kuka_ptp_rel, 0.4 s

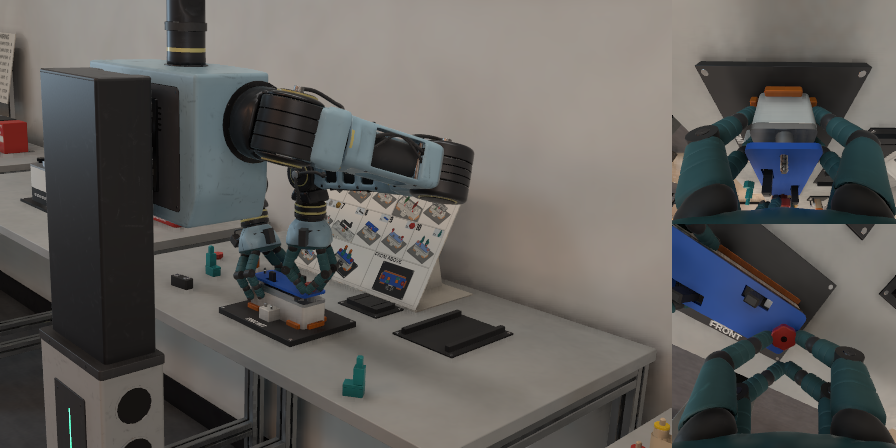R joints 74 20 -100 115 -110 83 -26, 317 -2 918, 0 0 -100, 56 -83 0, 19, tips 19 -18 130, 19 18 131, -19 6 127, -19 -5 127. L joints 70 62 -107 125 -110 49 65, 333 142 868, 0 -34 -94, 100 1 0, 52, tips 19 34 131, 19 -34 131, -19 -34 131, -19 34 131. Torso joints 771. Base. Camera -663 -1141 1422, 66 71 -25, 74 -67 4

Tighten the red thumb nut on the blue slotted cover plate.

R: PTP_REL {A1 -4.78, A2 -2.28, A3 4.09, A4 -2.09, A5 -3.22, A6 3.92, A7 41.18}
R: GRIP(4.0)
R: SET_index({index_x 0.0, index_y 1.1, index_z 1.1})
R: SET_ring({ring_x 0.0, ring_y -1.1, ring_z 1.1})
L: GRIP(36.4)
